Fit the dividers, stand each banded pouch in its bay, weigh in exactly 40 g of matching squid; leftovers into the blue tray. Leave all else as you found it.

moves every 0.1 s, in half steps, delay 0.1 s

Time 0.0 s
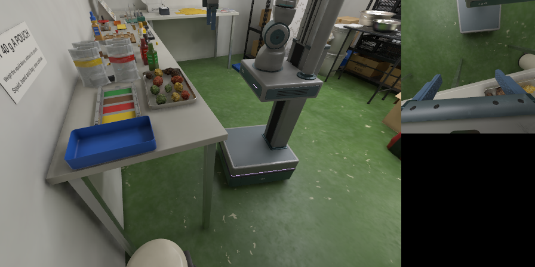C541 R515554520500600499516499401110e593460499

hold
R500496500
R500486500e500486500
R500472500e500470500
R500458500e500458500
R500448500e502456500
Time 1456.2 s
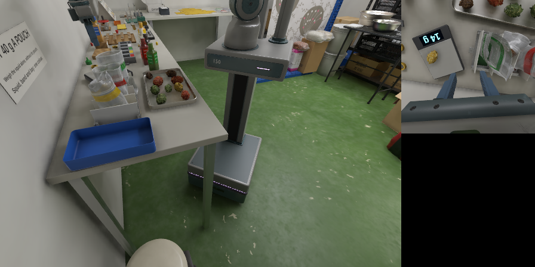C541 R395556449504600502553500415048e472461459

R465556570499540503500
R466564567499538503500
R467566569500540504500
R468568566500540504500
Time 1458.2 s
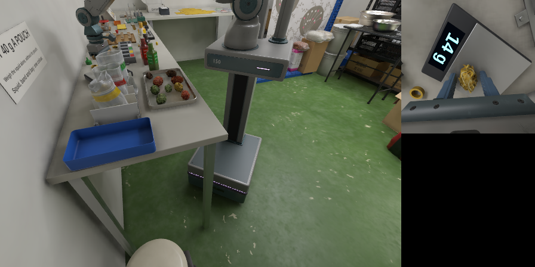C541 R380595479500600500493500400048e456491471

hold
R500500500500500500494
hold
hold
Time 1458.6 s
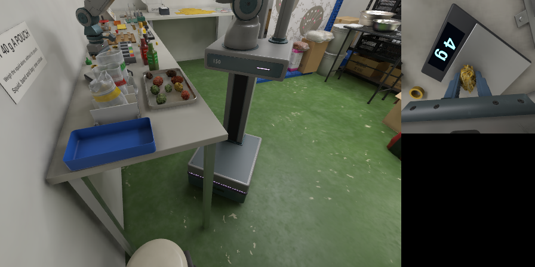C541 R380595479500600500493500400029e456491471

R500500500500500500507
hold
hold
hold
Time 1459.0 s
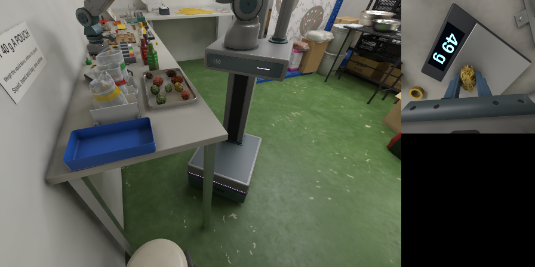C541 R380595479500600500493500400030e456492471

hold
hold
hold
hold
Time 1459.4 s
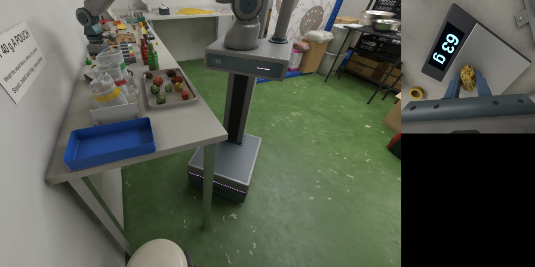C541 R380595479500600500493500400030e456492471

hold
hold
hold
R500466500
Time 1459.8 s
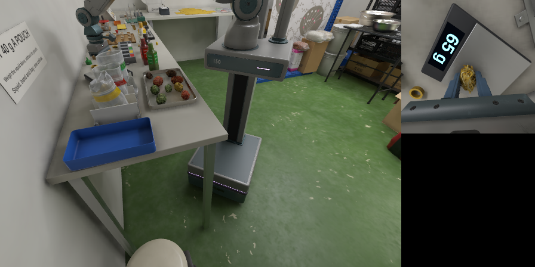C541 R380595479500600500493500400030e456492471

R501432493e517456504
R510406472500496500500
R521408447500494500500
R528416425500490500500
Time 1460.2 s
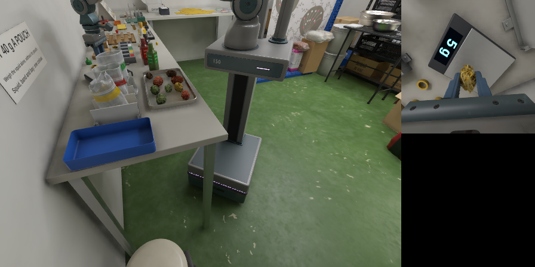C541 R382582476500600500495500400030e458484471

R533424416500490500500
R534428413500490500500
R534428411499490498500
R536430408499488498500
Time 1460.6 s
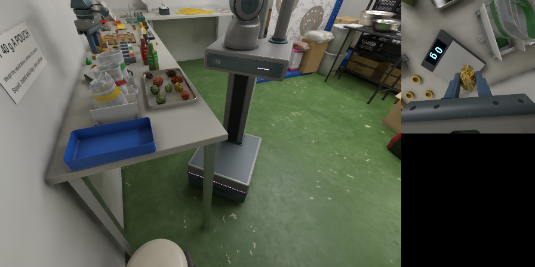C541 R388566459499600500501500400030e466469463

R536434406500488500500
R540450400500488500500
R542466395500486500500
R542482390499486498500
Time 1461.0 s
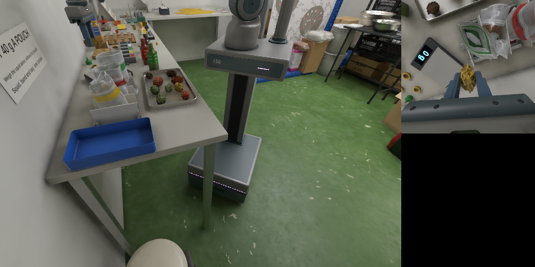C541 R396554439500600500510500400030e474460454

R542492390499486498500
R542500390500486500500
R543502388500486500500
R545502387500486500500
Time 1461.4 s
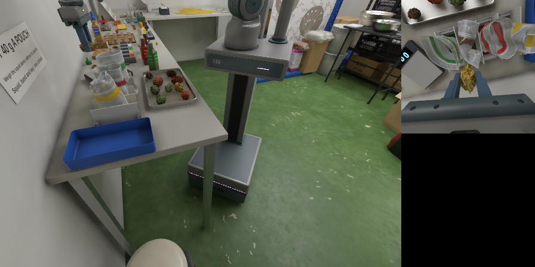C541 R403553420500600500519500402030e479457445

R543502388500486500500
R544504390500486500500
R543506392500486500500
R536508406498488501500
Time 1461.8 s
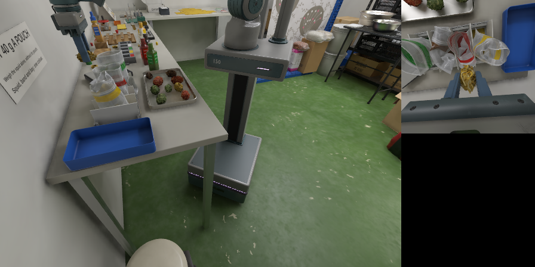C541 R414553394500600500530500405030e483458435

R529512426498492501500
R517510460500496500500
hold
hold
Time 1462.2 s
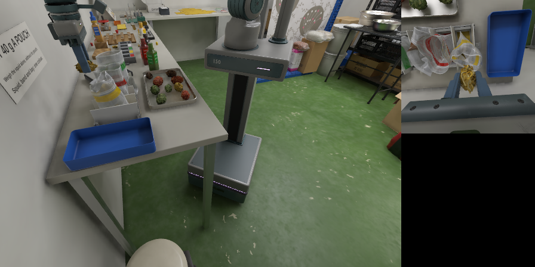C541 R419555382500600500534500406030e485461427

hold
hold
hold
R499502498495500513500
R501506497490500526500
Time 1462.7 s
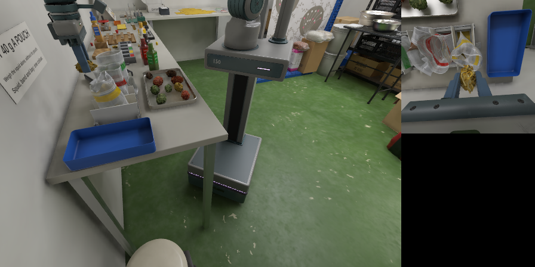C541 R419555382500600500535500406030e485461427

R506506498486500534500
R506504498487500536500
R503504497487500536500
R505504496487500536500
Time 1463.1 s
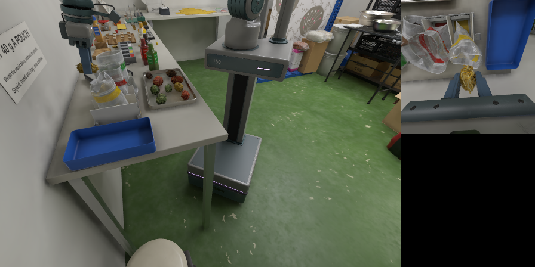C541 R419556382479597492534500406030e492453429

R503506497487500536500
R503510497488498533500
R504520498493498520500
R506532499497500508500
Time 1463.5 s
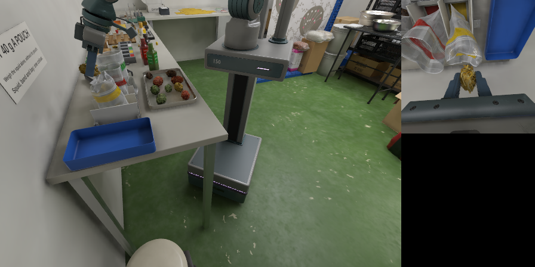C541 R420557381458590485534500406030e502448425

R504542500
R504542500
R502526499
hold
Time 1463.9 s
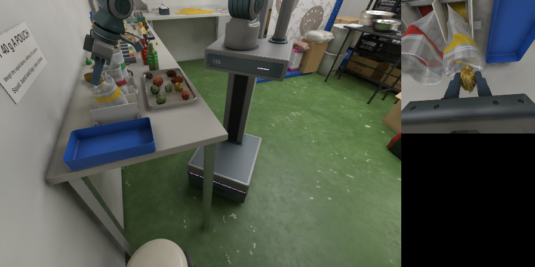C541 R421565381453587483535500406030e502451421

R500500500
hold
hold
hold
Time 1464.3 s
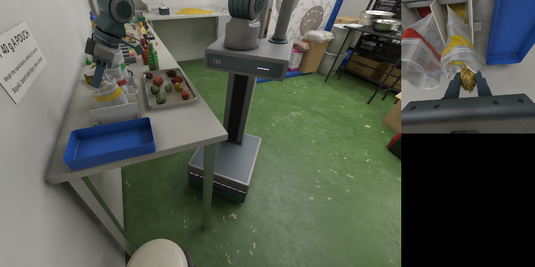C541 R421566381453587483535500406030e501452420

hold
hold
hold
hold
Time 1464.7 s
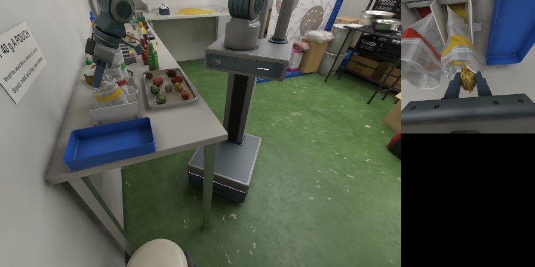C541 R421566381453587483535500406030e501452420

hold
hold
hold
hold
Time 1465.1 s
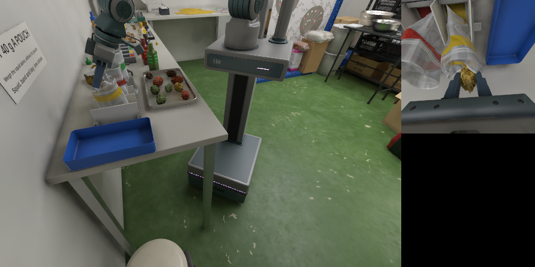C541 R421566381453587483535500406030e501452420

hold
hold
hold
hold
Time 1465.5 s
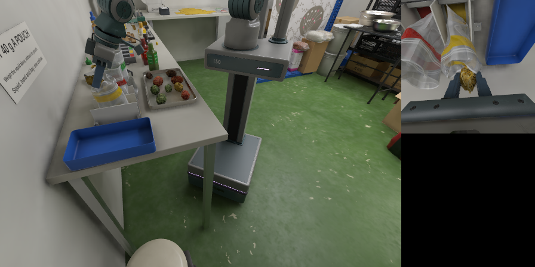C541 R421566381453587483535500406030e501452420

hold
hold
hold
hold
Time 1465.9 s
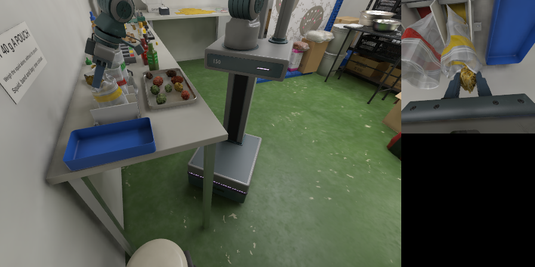C541 R421566381453587483535500406030e501452420

hold
hold
hold
hold
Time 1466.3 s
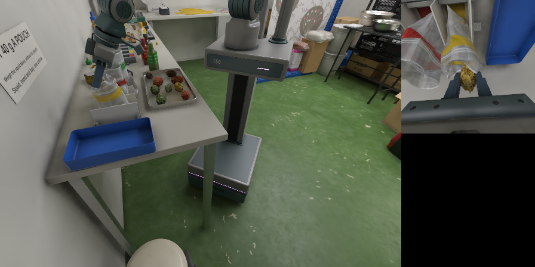C541 R421566381453587483535500406030e501452420

hold
hold
R505502502
R508504503500500500510
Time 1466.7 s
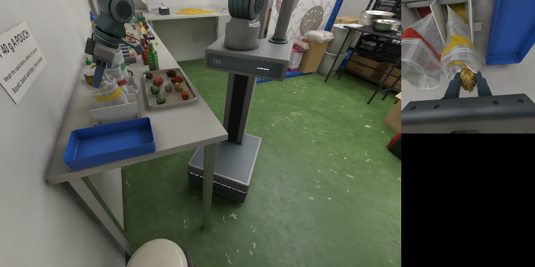C541 R421566381453587483535500406030e501452420

R505504502500500500507
hold
R500502500500500500495
hold
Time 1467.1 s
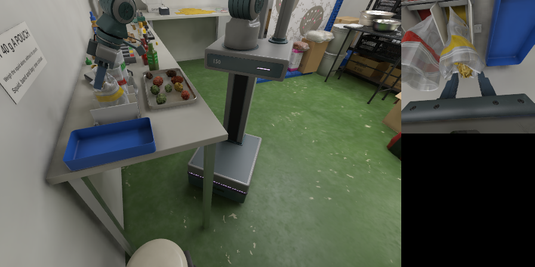C541 R422567381453587483535500406040e502452420

hold
hold
hold
hold
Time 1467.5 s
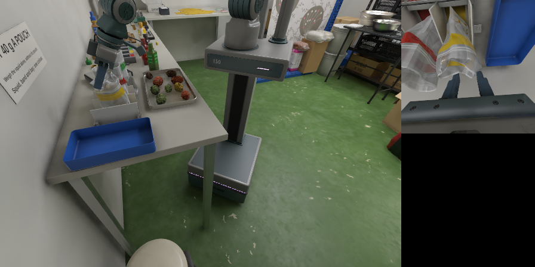C541 R422567381453587483535500406035e502452420

hold
hold
hold
hold
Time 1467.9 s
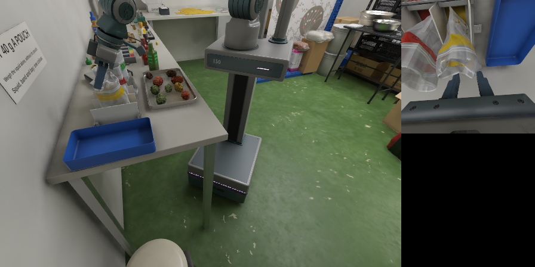C541 R422567381453587483535500406035e502452420

hold
hold
hold
hold
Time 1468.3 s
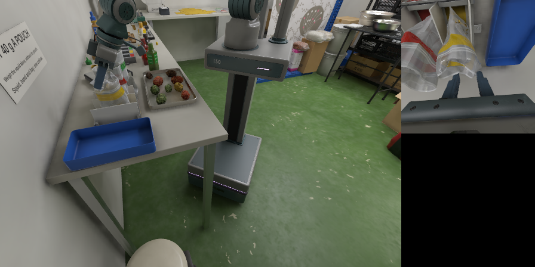C541 R422567381453587483535500406035e502452420

hold
hold
hold
hold
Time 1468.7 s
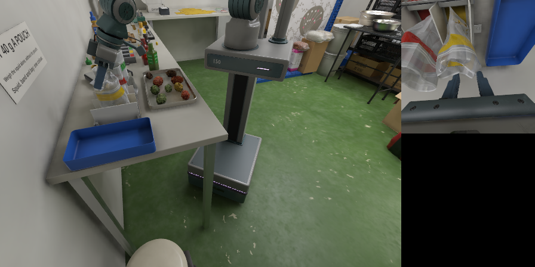C541 R422567381453587483535500406035e502452420

hold
hold
hold
hold
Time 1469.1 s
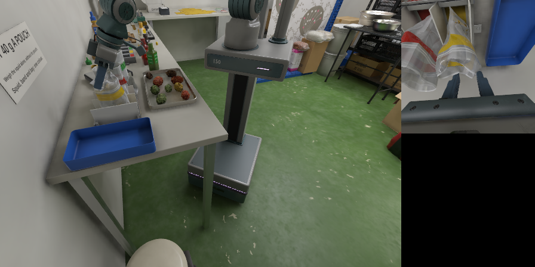C541 R422567381453587483535500406035e502452420

hold
hold
hold
hold
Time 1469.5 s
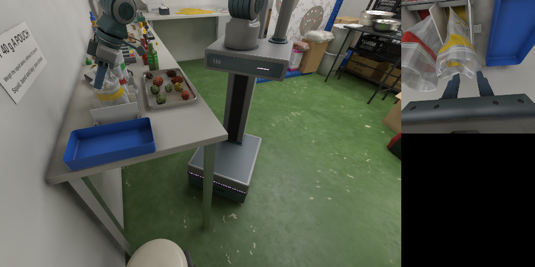C541 R422567381453587483535500406035e502452420

hold
hold
hold
hold
